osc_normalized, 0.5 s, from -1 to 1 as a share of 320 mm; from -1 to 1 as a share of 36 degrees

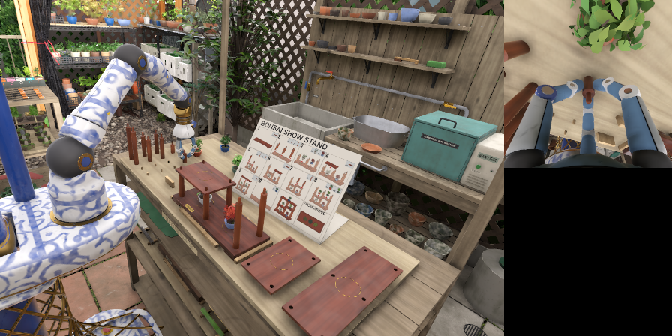R 528 252 55, 1 -1 -100, 1 -100 1, 18, tips 0 -16 147, 15 9 147, -14 9 147. Base. Camera -54 -847 640, 60 66 -46, 77 -64 8

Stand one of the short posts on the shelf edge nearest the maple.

[0.000, 0.000, 0.008, 0.000, 0.000, 0.000, 1.00, 0.000, 0.036, -0.021, -0.049, -0.029, -0.033, 0.052, -0.030, -0.032, 0.000, 0.000, 0.000]
